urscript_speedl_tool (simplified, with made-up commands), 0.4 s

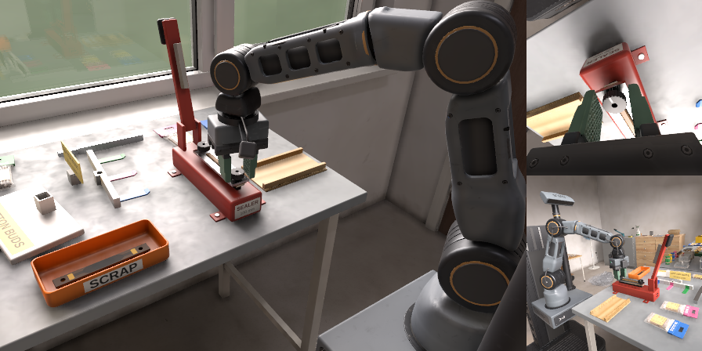R -26 418 691, 1 100 0, -93 1 -37, 34. Camera 504, 3 53 85, 100 -5 0

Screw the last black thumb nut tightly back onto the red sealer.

speedl(in_tool([0.000, -0.001, 0.000, 0.00, 0.00, -0.03]), a=5)
rq_move(254)
